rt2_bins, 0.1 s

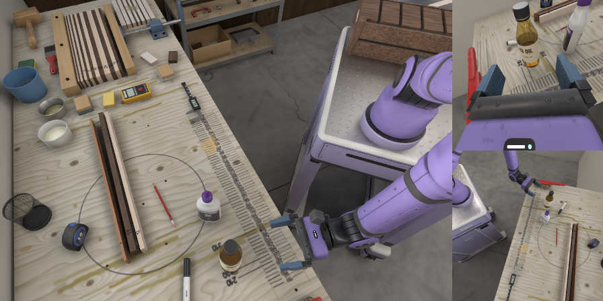R 745 -320 124, 46 -86 -23, -88 -47 0, 94. Camera 960 -369 807, -52 -21 -83, -35 94 -1

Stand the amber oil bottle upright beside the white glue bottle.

1 128 128 128 128 128 128 0
